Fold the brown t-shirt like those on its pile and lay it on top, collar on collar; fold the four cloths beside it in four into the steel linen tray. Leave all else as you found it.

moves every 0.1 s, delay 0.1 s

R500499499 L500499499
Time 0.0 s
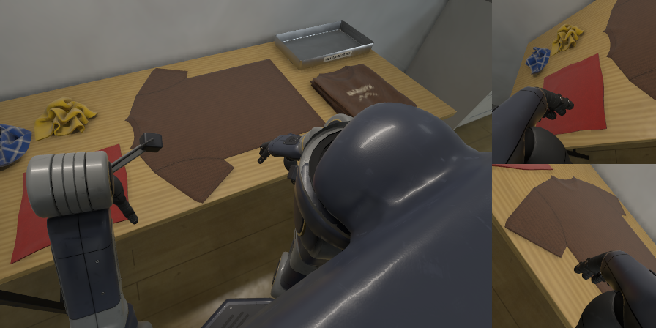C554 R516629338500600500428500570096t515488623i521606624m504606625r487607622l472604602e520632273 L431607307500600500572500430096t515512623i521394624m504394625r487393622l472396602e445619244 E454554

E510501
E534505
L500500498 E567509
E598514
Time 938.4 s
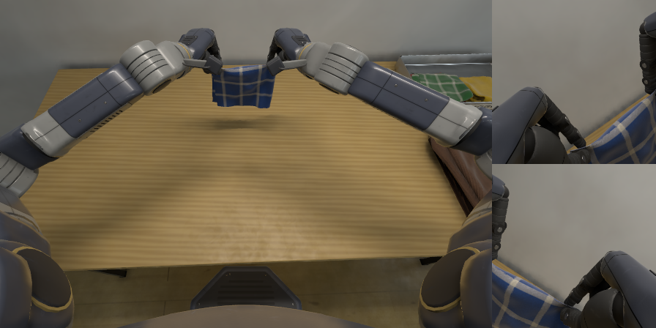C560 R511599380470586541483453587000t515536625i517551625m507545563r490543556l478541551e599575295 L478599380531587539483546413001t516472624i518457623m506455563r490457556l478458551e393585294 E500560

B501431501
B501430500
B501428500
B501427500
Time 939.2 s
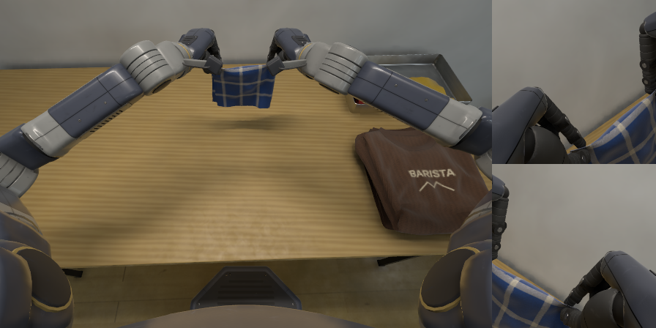C560 R511599380470586541483453587000t515536625i517551625m507545563r490543556l478541551e599575295 L478599380531587539483546413001t516472624i518457623m506455563r490457556l478458551e393585294 E500560

B501427501
B501427501
B501428500
B501430500
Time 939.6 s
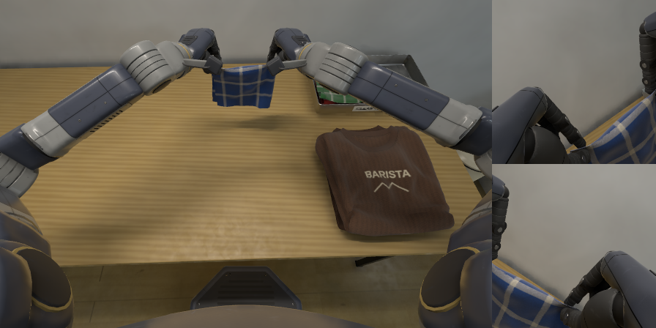C560 R511599380470586541483453587000t515536625i517551625m507545563r490543556l478541551e599575295 L478599380531587539483546413001t516472624i518457623m506455563r490457556l478458551e393585294 E500560

B501431500
B501432500
B501434501
B501436501
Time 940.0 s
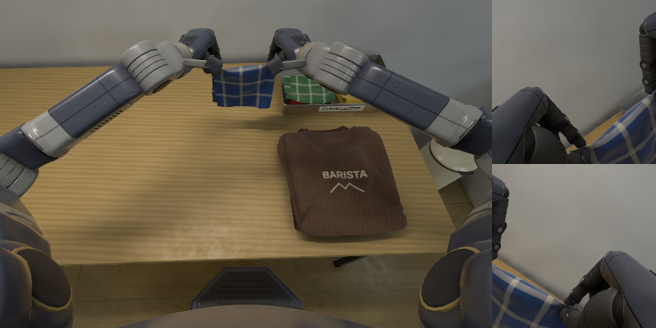C560 R511599380470586541483453587000t515536625i517551625m507545563r490543556l478541551e599575295 L478599380531587539483546413001t516472624i518457623m506455563r490457556l478458551e393585294 E500560

B501438500
B501440500
B501443500
B500446500
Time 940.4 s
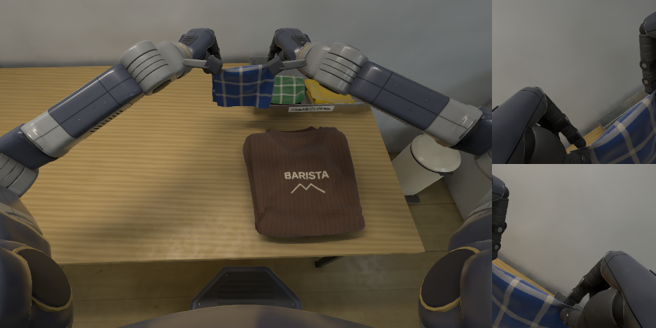C560 R511599380470586541483453587000t515536625i517551625m507545563r490543556l478541551e598575295 L478599380531587539483546413001t516472624i518457623m506455563r490457556l478458551e392585294 E500560

B500449500
B501452501
B501455500
B501459500
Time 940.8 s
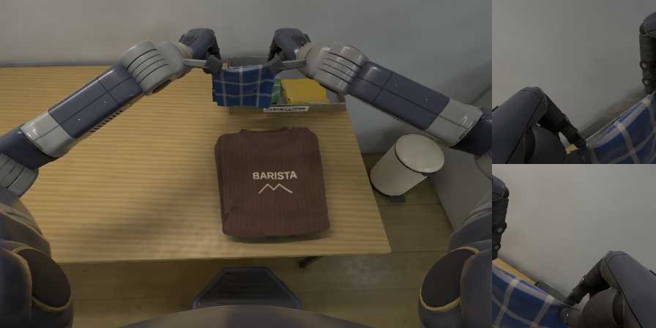C560 R511599380470586541483453587000t515536625i517551625m507545563r490543556l478541551e598575295 L478599380531587539483546413001t516472624i518457623m506455563r490457556l478458551e392585294 E500560

B500463500
B500466500
B500470500
B501474501
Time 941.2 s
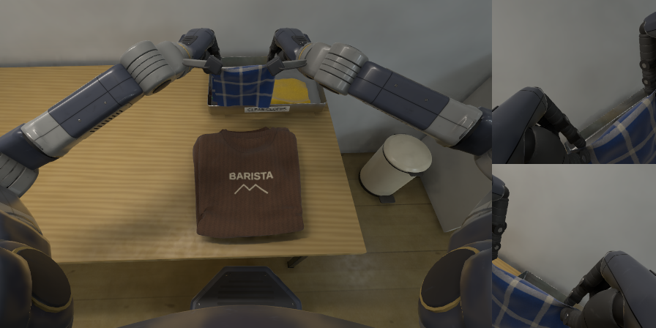C560 R511599380470586541483453587000t515536625i517551625m507545563r490543556l478541551e598575295 L478599380531587539483546413001t516472624i518457623m506455563r490457556l478458551e392585294 E500560

B501478500
B500482500
B500486500
B500490500
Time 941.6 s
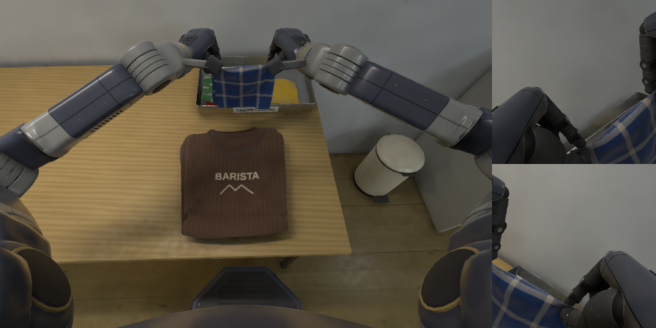C560 R511600380470586540483453587000t515536625i517551625m507545563r490543556l478541551e598575295 L478600380531587539483546413001t516472624i518457623m506455563r490457556l478458551e392585293 E500560

B500494500
hold
hold
hold
